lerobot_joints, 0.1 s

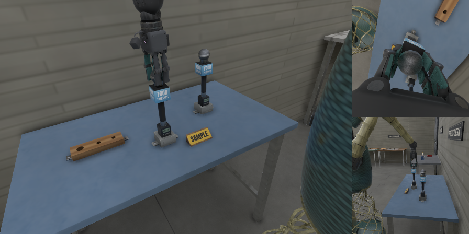R joints 154 -14 16 109 7 -43 120, 663 4 278, 0 -1 -100, 97 -26 1, 46. Torso joints 595. Base. Camera 167 455 526, 58 -62 -53, -75 -66 -6
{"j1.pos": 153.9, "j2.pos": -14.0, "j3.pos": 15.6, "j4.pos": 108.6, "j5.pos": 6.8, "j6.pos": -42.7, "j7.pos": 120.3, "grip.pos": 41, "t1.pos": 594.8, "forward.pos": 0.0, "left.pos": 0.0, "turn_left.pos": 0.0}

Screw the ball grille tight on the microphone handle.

{"j1.pos": 154.1, "j2.pos": -14.2, "j3.pos": 15.3, "j4.pos": 108.8, "j5.pos": 7.6, "j6.pos": -42.2, "j7.pos": 142.5, "grip.pos": 31, "t1.pos": 593.7, "forward.pos": 0.0, "left.pos": 0.0, "turn_left.pos": 0.0}
